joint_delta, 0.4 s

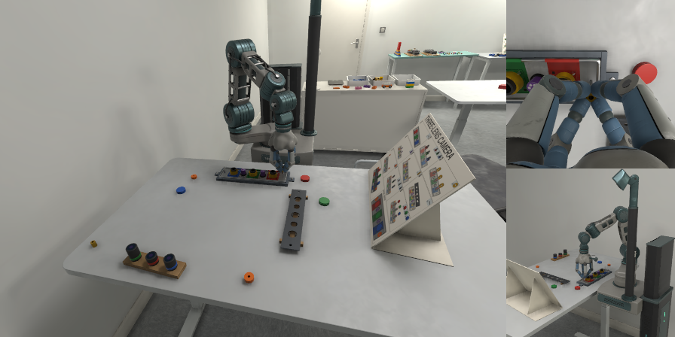R joints 69 -118 6 121 0 53 3, 328 78 63, 0 0 -100, 71 71 0, 7, tips 0 -12 157, 13 0 156, 0 14 157, -13 0 157. Torso joints 580. Base. Camera 1165 189 568, -82 -23 -52, -23 97 -7

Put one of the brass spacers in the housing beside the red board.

R498501528521500450501493t500510494i486500492m500484490r516500491 B500500500
